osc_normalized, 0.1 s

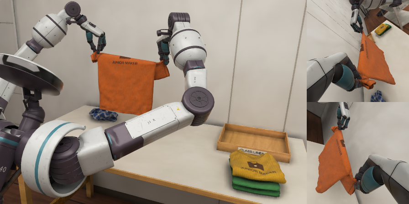R 840 -241 1266, 22 3 -98, 67 73 17, 0, tips 20 48 154, 30 64 155, 6 57 153. L 840 180 1291, 24 10 -97, -41 91 -1, 0, tips 19 -47 154, 28 -65 156, 6 -63 154. Base. Camera -501 -771 1487, 87 38 -30, 41 -91 3

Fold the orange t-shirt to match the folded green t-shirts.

[0.049, -0.031, -0.003, 0.001, 0.001, 0.008, 1.00, 0.000, 0.000, 0.000, 0.000, 0.000, 0.000, 0.000, 0.000, 0.000, 0.053, -0.032, -0.014, -0.012, -0.003, 0.000, 1.00, 0.000, 0.000, 0.000, 0.000, 0.000, 0.000, 0.000, 0.000, 0.000, 0.000, 0.000, 0.000]
